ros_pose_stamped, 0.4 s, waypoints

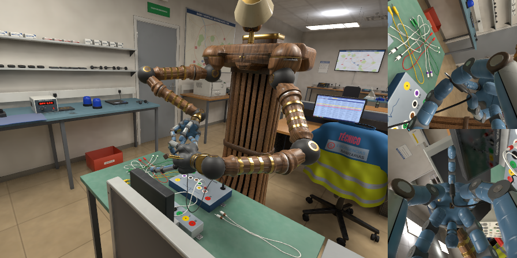R 595 1 296, 88 38 -28, -46 82 -34, 37, tips 0 -29 179, 29 0 179, 0 28 179, -29 0 179. L 669 36 275, -20 -96 -22, 40 -28 87, 5, tips 0 12 162, 115 0 177, 0 -13 163, -115 0 178. Base. Camera 1219 665 661, -70 -65 -30, -69 72 5
right_pose: {position: {x: 0.5950, y: 0.0010, z: 0.2964}, orientation: {x: -0.299, y: 0.743, z: 0.013, w: 0.599}}
right_gripper: {position: 0.0373}
right_thumb: {thumb_x: 0.0000, thumb_y: -0.0288, thumb_z: 0.1786}
right_index: {index_x: 0.0287, index_y: -0.0002, index_z: 0.1789}
right_middle: {middle_x: -0.0002, middle_y: 0.0282, middle_z: 0.1789}
right_ring: {ring_x: -0.0287, ring_y: 0.0000, ring_z: 0.1792}
left_pose: {position: {x: 0.6692, y: 0.0362, z: 0.2749}, orientation: {x: 0.773, y: 0.100, z: -0.204, w: 0.592}}
left_gripper: {position: 0.0047}
left_thumb: {thumb_x: 0.0000, thumb_y: 0.0116, thumb_z: 0.1616}
left_index: {index_x: 0.1148, index_y: 0.0000, index_z: 0.1770}
left_middle: {middle_x: -0.0005, middle_y: -0.0127, middle_z: 0.1632}
left_ring: {ring_x: -0.1145, ring_y: -0.0001, ring_z: 0.1776}
base: {forward: 0.0000, left: 0.0000, turn_left: 0.000}

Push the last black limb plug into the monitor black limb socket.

right_pose: {position: {x: 0.6062, y: 0.0371, z: 0.3010}, orientation: {x: -0.308, y: 0.725, z: 0.035, w: 0.615}}
right_gripper: {position: 0.0376}
right_thumb: {thumb_x: 0.0000, thumb_y: -0.0289, thumb_z: 0.1790}
right_index: {index_x: 0.0290, index_y: -0.0002, index_z: 0.1790}
right_middle: {middle_x: -0.0002, middle_y: 0.0285, middle_z: 0.1791}
right_ring: {ring_x: -0.0285, ring_y: -0.0004, ring_z: 0.1791}
left_pose: {position: {x: 0.6692, y: 0.0364, z: 0.2749}, orientation: {x: 0.773, y: 0.100, z: -0.204, w: 0.592}}
left_gripper: {position: 0.0000}
left_thumb: {thumb_x: 0.0000, thumb_y: 0.0038, thumb_z: 0.1547}
left_index: {index_x: 0.1147, index_y: 0.0004, index_z: 0.1772}
left_middle: {middle_x: 0.0004, middle_y: -0.0033, middle_z: 0.1567}
left_ring: {ring_x: -0.1140, ring_y: -0.0001, ring_z: 0.1776}
